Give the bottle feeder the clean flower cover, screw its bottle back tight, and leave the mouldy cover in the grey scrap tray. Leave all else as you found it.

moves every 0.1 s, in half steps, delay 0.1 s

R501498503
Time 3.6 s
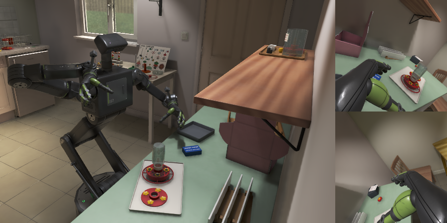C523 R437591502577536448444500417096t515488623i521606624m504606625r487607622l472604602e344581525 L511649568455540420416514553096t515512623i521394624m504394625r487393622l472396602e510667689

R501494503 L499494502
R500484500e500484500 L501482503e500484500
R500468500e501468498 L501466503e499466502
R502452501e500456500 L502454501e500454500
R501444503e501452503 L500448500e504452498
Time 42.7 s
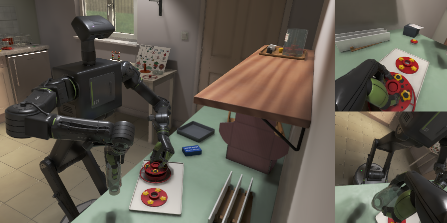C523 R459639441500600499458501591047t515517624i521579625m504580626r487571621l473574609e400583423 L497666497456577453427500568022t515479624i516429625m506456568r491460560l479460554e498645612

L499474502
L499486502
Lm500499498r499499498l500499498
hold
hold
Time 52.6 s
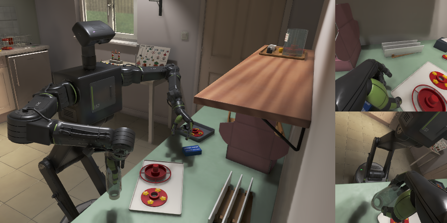C523 R459645442500600499458501591047t515517624i521579626m505580626r488572622l473574609e401588423 L521646521469577444412500548036t515489624i515418626m506457574r490460566l479461560e513600636

L458498395500522500500
L458496395498522499500e539502393
L458498395498522499500e531496390
L462498397500522500500
L460500396500524500500
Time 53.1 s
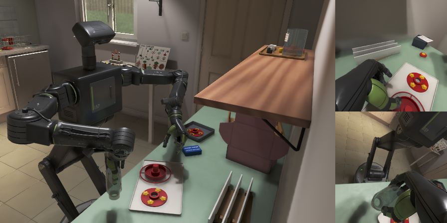C523 R459645441500600499458501591047t515517624i521579626m505580626r488572622l473574609e400588423 L511646493458577452425500566036t515489624i515418626m506457574r490460566l479461560e523600608

L462506397498526499500
L464524401498526499500
L468546410500526500500
L473568425500524500500
L480578441498522499500
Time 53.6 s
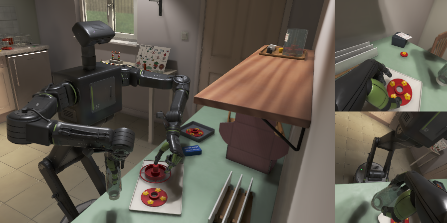C523 R459645441500600499458501591047t515517624i521579626m505580626r488572622l473574609e400588423 L501656467447577464443499582036t515488624i515418626m506457574r490460566l479461560e522602579

L486572461498518499500
L493552477498512499500
R500496504 L498526492
L499506502
hold
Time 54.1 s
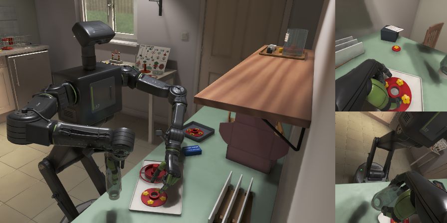C523 R459645441500600499458501591047t515517624i521579626m505580626r488572622l473574609e400588423 L499667460444576468451500587036t515488624i515418626m506457574r490460566l479461560e518611571

hold
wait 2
L500498504
hold
hold
L490520501
